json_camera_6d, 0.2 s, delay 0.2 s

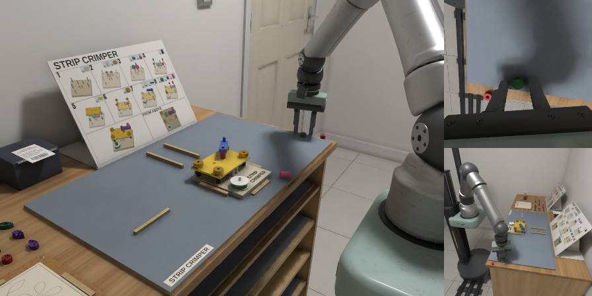R 255 -56 1195, -2 91 42, -94 -16 29, 36. Base. Camera 486, 1 -90 -43
{"arm": {"position": [0.255, -0.056, 1.195], "rotation": [-0.333, 0.393, -0.857, -0.943, -0.156, 0.295], "gripper": 0.036}, "base": [0.000, 0.000, 0.000]}

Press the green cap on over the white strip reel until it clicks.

{"arm": {"position": [0.255, -0.050, 1.197], "rotation": [-0.334, 0.394, -0.857, -0.943, -0.156, 0.295], "gripper": 0.036}, "base": [0.000, 0.000, 0.000]}
